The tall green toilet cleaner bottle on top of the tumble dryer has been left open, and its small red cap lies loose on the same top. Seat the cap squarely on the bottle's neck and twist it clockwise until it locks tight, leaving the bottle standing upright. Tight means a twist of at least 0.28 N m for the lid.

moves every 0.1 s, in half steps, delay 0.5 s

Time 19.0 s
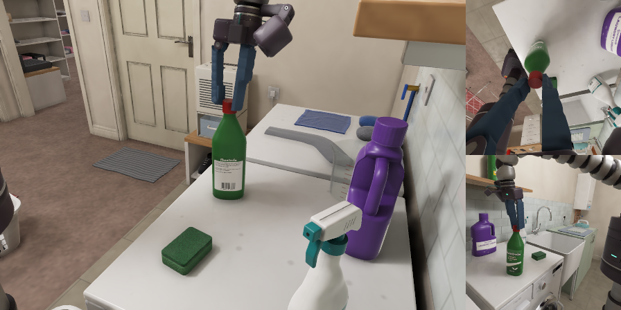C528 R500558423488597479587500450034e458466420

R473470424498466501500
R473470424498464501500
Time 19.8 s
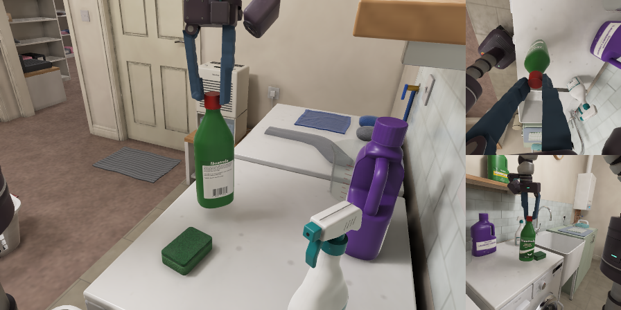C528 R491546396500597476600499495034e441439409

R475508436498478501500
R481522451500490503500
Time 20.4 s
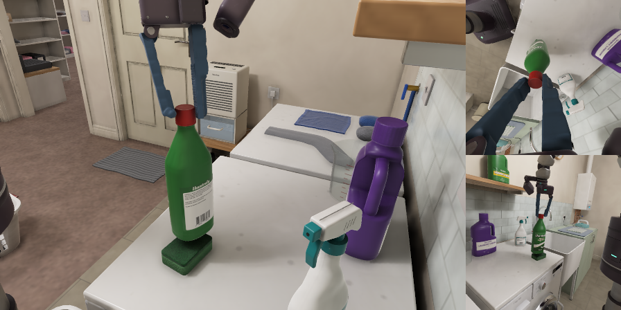C528 R482545371509597477595499532034e431430394

R497514500
hold
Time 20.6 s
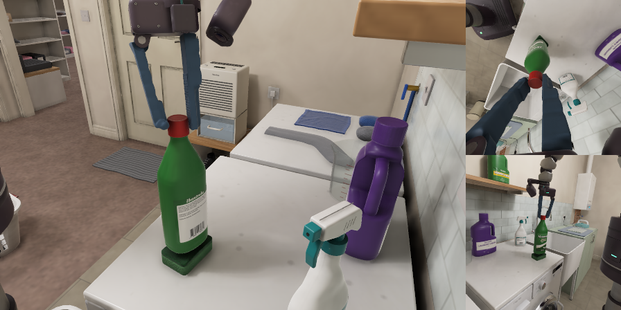C528 R481550367508597477594500533034e433432391

hold
R496514498500506500500
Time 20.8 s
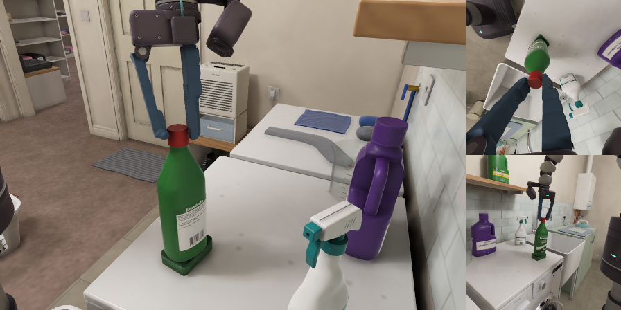C528 R481552367508597477594500533034e434433391

R496516498500512500500
R495516497500522500500
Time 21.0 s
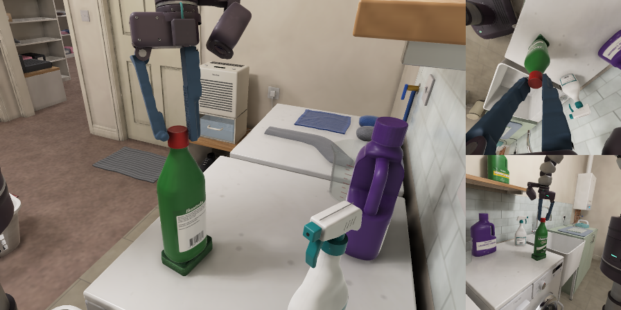C528 R481552367508597477594501533034e434434391

R496518495500530500500
R495520494500534500500
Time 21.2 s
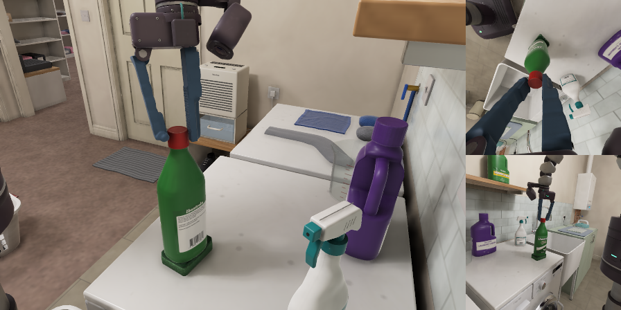C528 R481552367508597477594500533034e434434391

R495522494499536498500
R492522493499536498500
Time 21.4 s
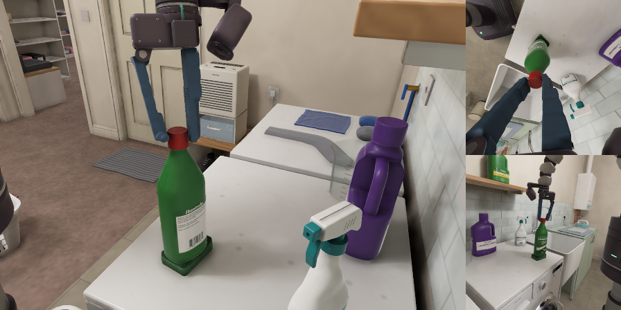C528 R481553367507597476596501529034e435434391

R493520495500536500500
R493518495500536500500
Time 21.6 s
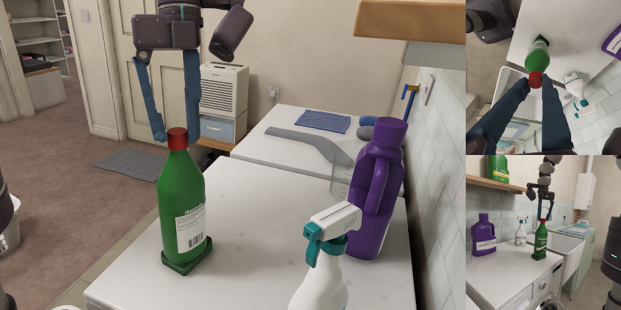C528 R481553367504597476598501519034e436436391

R492518496499536498500
R491518495499536498500
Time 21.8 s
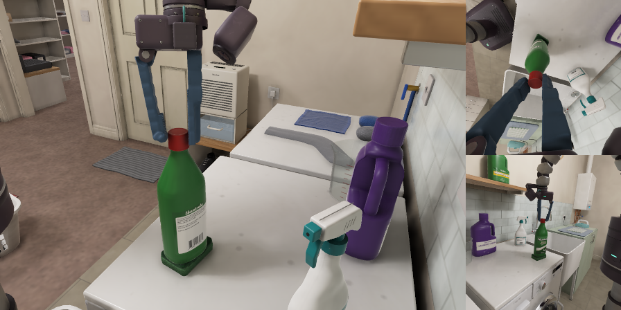C528 R481553366501597475600501506034e438437392

R491518495499538498500
R493518495500538500500
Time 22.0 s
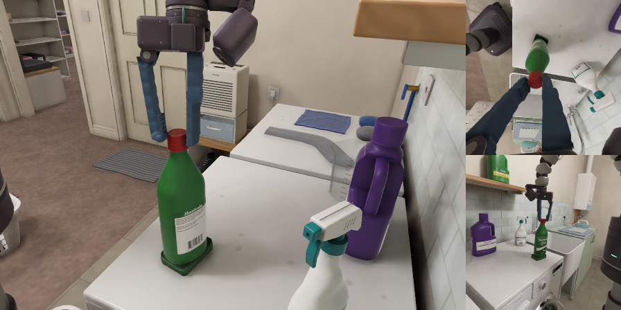C528 R480553365497597476600501493034e439438391

R492518496500538500500
R490518497499538498500
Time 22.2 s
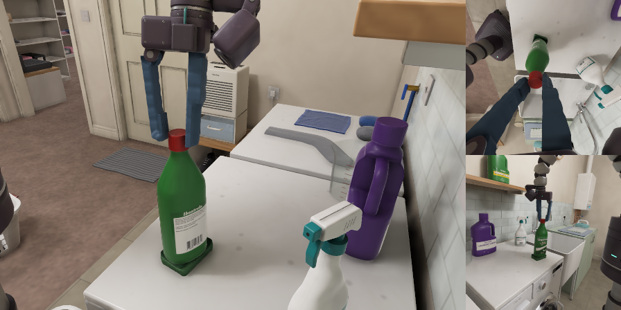C528 R480553365494597476598501480034e441439390

R489518499499538498500
R490518497500538500500
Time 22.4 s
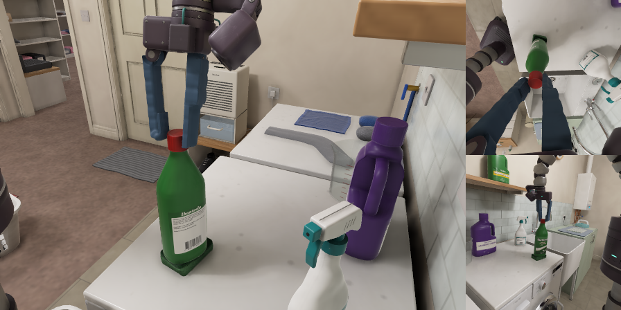C528 R479554365491597477594501467034e442440389

R490518497500540500500
R492518499499540498500
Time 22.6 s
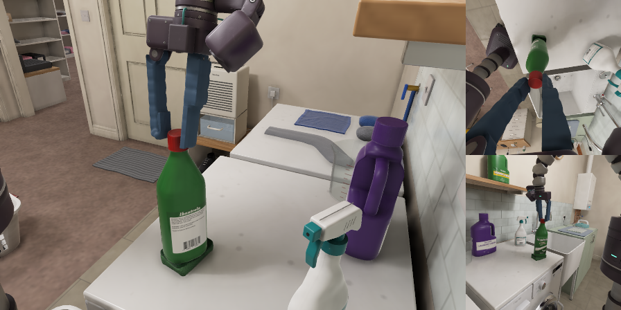C528 R479554364488597479589501455034e443441387

R490518500497538500500
R489518499498538501500
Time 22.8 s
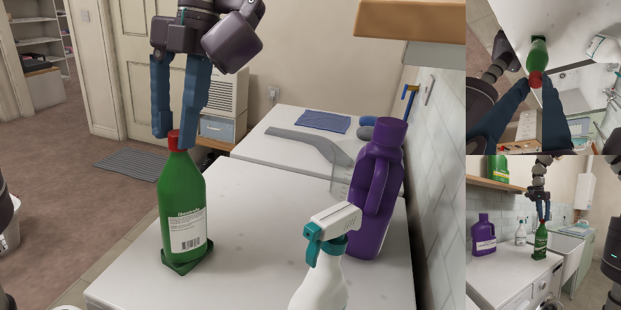C528 R478554364486597480583501444034e444441386

R489516499500538500500
R490516500499534498500
